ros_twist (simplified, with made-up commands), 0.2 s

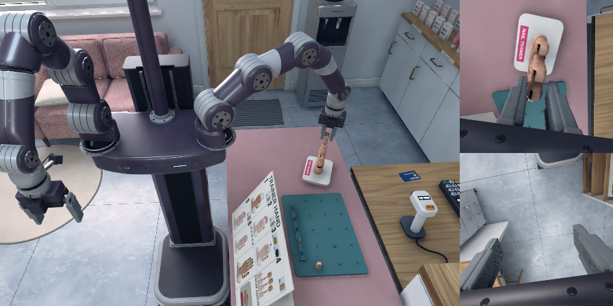R 341 -231 409, 0 0 -100, 0 100 0, 94. L -115 636 235, 0 -1 -100, 38 93 -1, 27. Base. Camera 834 220 1105, -71 1 -70, 4 100 -3

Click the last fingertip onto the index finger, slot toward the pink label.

right_twist: {linear: {x: 0.000, y: 0.000, z: 0.000}, angular: {x: 0.00, y: 0.00, z: 0.00}}
right_gripper: {position: 0.094}
left_twist: {linear: {x: 0.004, y: -0.004, z: 0.110}, angular: {x: 0.00, y: 0.00, z: 0.00}}
left_gripper: {position: 0.027}
cmd_vel: {linear: {x: 0.000, y: 0.000}, angular: {z: 0.00}}
